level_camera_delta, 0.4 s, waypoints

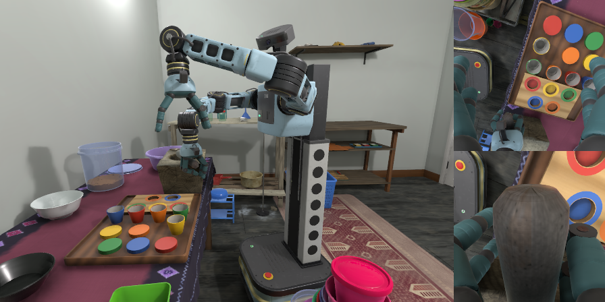R -143 301 880, 2 100 -4, -91 0 -42, 11, tips 19 -37 131, 19 -10 114, -19 -10 114, -19 -37 131. L -122 72 637, 5 99 -15, -95 0 -32, 112, tips 19 66 131, 19 -66 131, -19 -66 131, -19 66 131. Base. Camera 1106, 0 22 97, 100 2 0

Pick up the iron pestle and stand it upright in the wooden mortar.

R500500501500501500490t500500500i500489485m500489485r500500500 L501500501i500500500m500500500 B500500500
